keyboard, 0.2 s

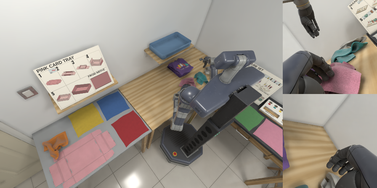R 689 1033 1138, 5 98 20, 22 -21 95, 52, tips 15 14 125, 21 80 126, 4 80 126, -13 81 122, -27 83 109. L 525 1195 914, 47 73 50, -50 68 -53, 35, tips 15 -22 124, 21 -72 125, 4 -72 125, -13 -73 122, -28 -75 109. Base. Camera 1225, 2 81 58, 100 -2 0

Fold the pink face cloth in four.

L> d6 w1
